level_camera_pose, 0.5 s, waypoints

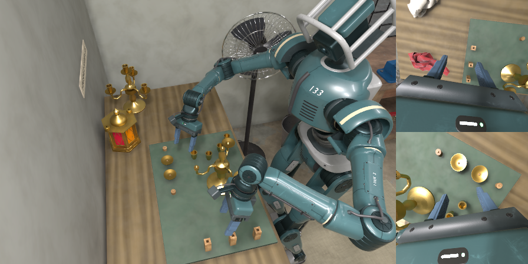R -89 950 856, -22 93 -29, -80 1 60, 66. L 56 807 435, -29 95 -14, -12 11 99, 66. Base. Camera 1081, -2 72 70, 100 3 0
R478738464478593471420501560066 L514702359471595486488511599066 B500500500

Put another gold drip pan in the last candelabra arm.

R458753464481593469416500553066
